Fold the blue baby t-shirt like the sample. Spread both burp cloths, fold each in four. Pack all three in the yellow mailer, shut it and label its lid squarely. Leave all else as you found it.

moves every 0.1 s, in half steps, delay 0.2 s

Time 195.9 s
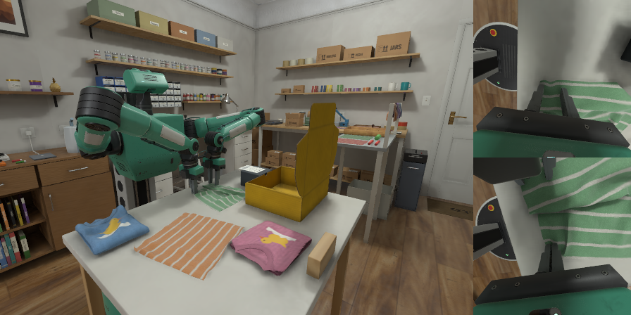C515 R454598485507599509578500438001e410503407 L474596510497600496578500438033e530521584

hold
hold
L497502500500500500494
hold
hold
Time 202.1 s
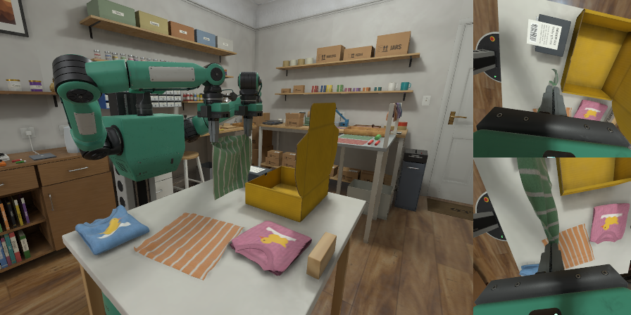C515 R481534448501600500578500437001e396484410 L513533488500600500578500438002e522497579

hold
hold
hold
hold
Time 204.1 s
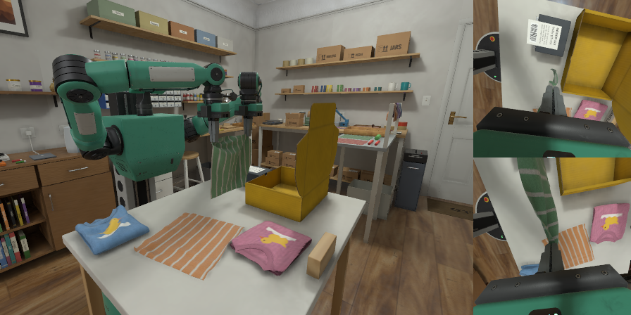C515 R481534448501600500578500437001e396484410 L513533488500600500578500438002e522497579

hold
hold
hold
R506504495 L506504495
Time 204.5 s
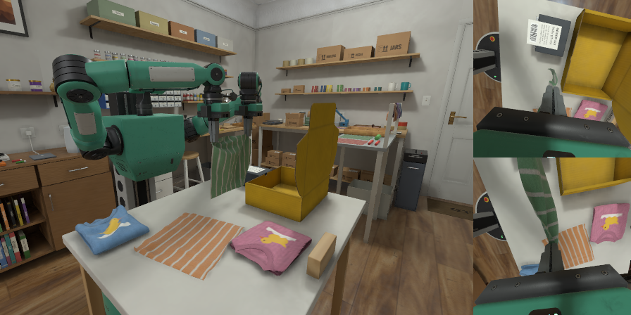C515 R481534448501600500578500437001e396484410 L513533488500600500578500438002e522497579

R512510490 L512510490
R518516484 L518516484
R520518483 L520518483
R517520486 L517520486
R508522491 L508520491
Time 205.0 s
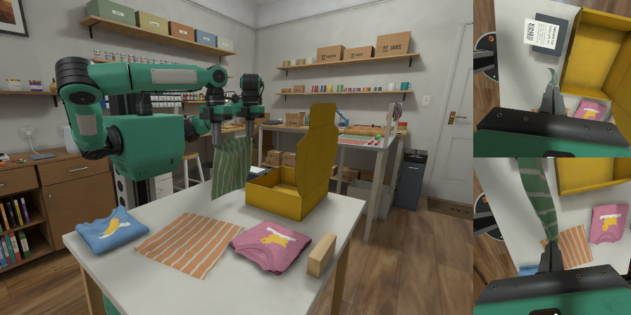C515 R484536446500600500578500437001e398486410 L516535486500600500578500438002e523498577

R491522505 L491522505e503504503
R473524518 L475524519
R460528530 L459526533
R452530536 L451530538
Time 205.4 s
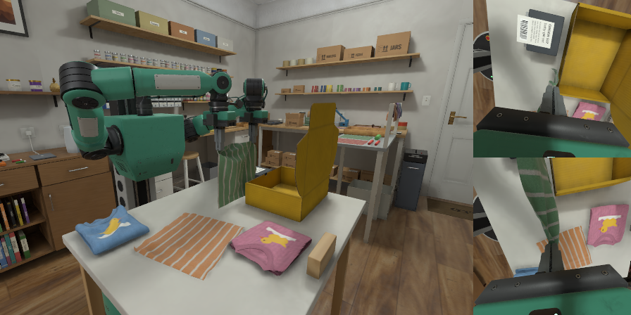C515 R486541444500600500578500437001e399488409 L518540484500600500578500438002e523500576

R453534538e486500493 L452534536
R454538535 L454536535
R455542534 L455540537e503512521
R455544534 L454542535e503510524
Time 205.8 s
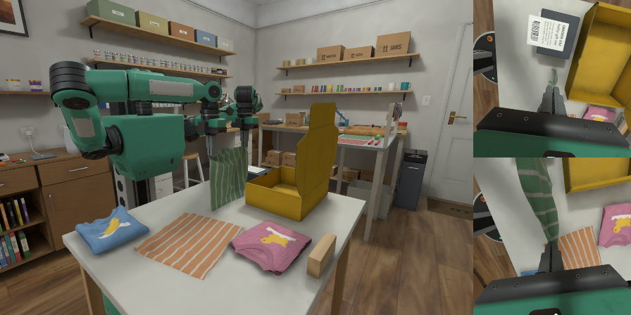C515 R477548451501600500578499437001e395488407 L509547491500600499578499438002e524502582

R455544534 L454544535
R455546534 L455544534
R455548534 L456546535
R457548532 L456548535
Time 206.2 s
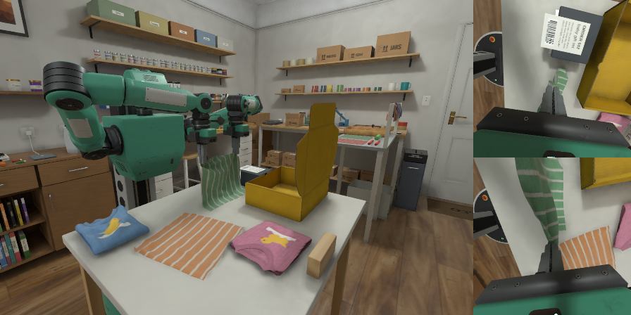C515 R468557459501600500578499437001e393489405 L500556499500600500578500438002e525505588

R457550532e507508499 L455550534
R458550531e510506502 L457548532
R458550531 L458548531
R461550531 L461548531e504514507
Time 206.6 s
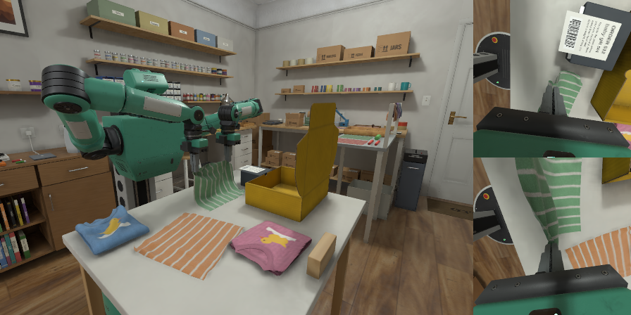C515 R459568466501600500578499437001e393491404 L491567506500600500578500438002e526509592

R462548530 L462548530
R464546526498500501500 L464544529
R466546525 L464544526
R467546526 L464544526
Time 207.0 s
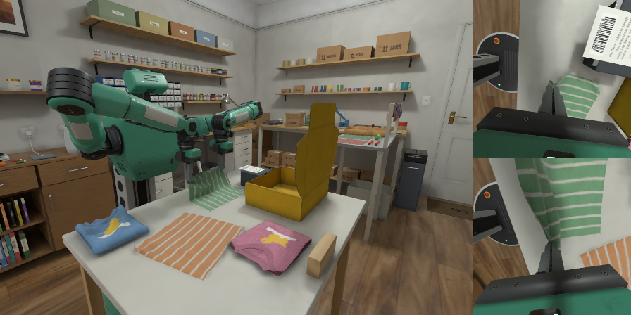C515 R451579472501600500578500437001e396493404 L483578512500600500578500438002e527512593

R469542522 L468540525
R472536519 L473536521
R476532518e519508507 L476532518
R479530516e519508507 L479530516
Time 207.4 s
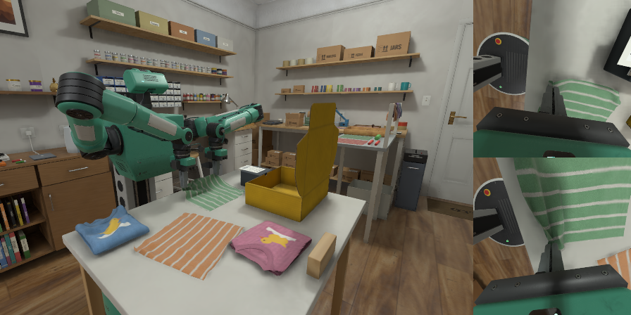C515 R444589477500600499578500437001e401495405 L476587518500600500578500438002e528516592

R482524513e515510505 L484524512
R487518509e511510504 L487518509
R491510505e506506500 L491510505
Re503506497
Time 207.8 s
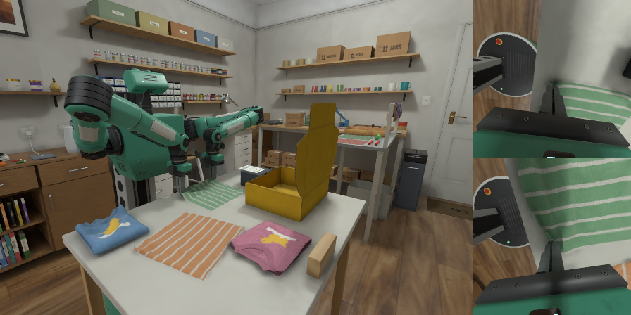C515 R440595481500600500578500437001e405497407 L472594521500600499578500438002e529519591

L497498500
hold
hold
R497502500 L497500500504500499500
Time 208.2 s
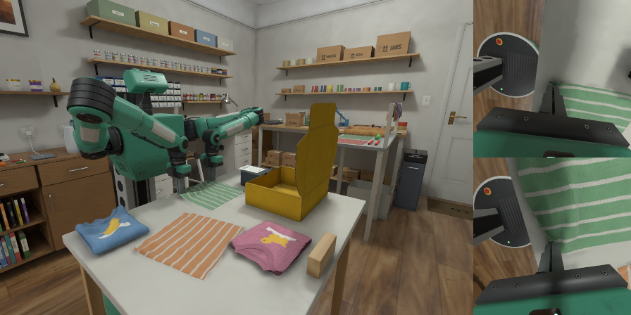C515 R439596482500600500578500437001e406498407 L471595521500600500578500438002e529520591

R497506500 L496504501506500498500
R497510500 L497508500507500496500
R498510501500500500510 L498508501509500495510
R497508503500500500507 L497506503507502496507e499492474
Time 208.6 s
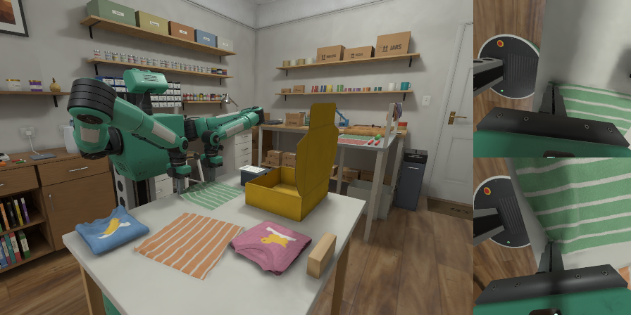C515 R439597481500600500578500437001e406498407 L471596521501600502578501438002e529520588

R494502502500500500503 L495502504504500499506
R493502504 L493498504
R495502504500500500508 L493500504500500500510
R494502505 L494500502
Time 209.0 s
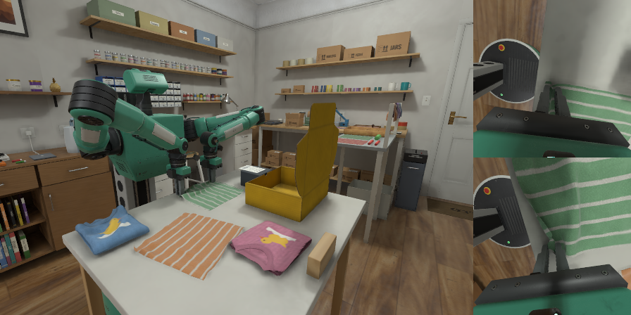C515 R439598482500600500578500437013e407499407 L471597522503600507578502438014e529519584

R494502502500500500507 L495500504500500500507
R493502504 L495500504
R494502502 L495500504
R495502504 L494500502
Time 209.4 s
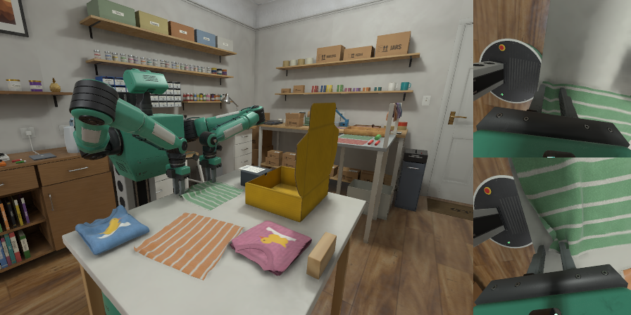C515 R438598483500600500578500437028e407499407 L470597523503600506578502438028e529519584

hold
R496492501e497490503 L497490500
R497476500 L500474500
R500464500 L500462500
